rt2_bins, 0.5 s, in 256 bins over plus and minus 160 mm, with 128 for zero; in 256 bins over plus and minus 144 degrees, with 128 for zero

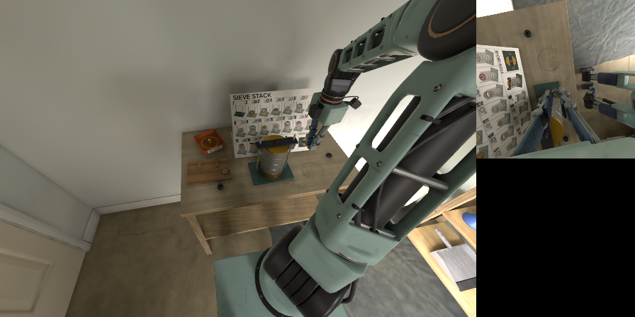R 417 -231 217, 0 0 -100, -99 -11 0, 17. Base. Head -10 50. Camera -4 122 692, 63 -11 -77, -17 -98 0

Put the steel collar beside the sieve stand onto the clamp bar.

0 162 161 163 128 128 124 238 128 128 128 128 128
